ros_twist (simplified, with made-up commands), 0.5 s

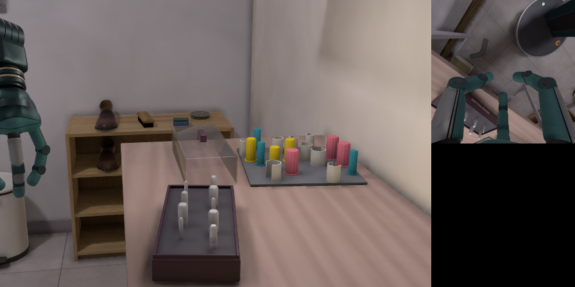R 397 -122 947, 0 0 -100, -41 91 0, 42, tips 0 -29 153, 25 15 152, -25 15 152. Base. Camera 714 -992 1279, 2 96 -29, 100 -2 1

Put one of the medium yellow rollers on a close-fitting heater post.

twist: {linear: {x: 0.000, y: 0.000, z: 0.000}, angular: {x: 0.00, y: 0.00, z: 0.00}}
gripper: {position: 0.041}
thumb: {thumb_x: 0.000, thumb_y: 0.000, thumb_z: 0.000}
index: {index_x: 0.000, index_y: 0.000, index_z: 0.000}
middle: {middle_x: 0.000, middle_y: 0.000, middle_z: 0.000}
cmd_vel: {linear: {x: 0.020, y: 0.000}, angular: {z: 0.086}}
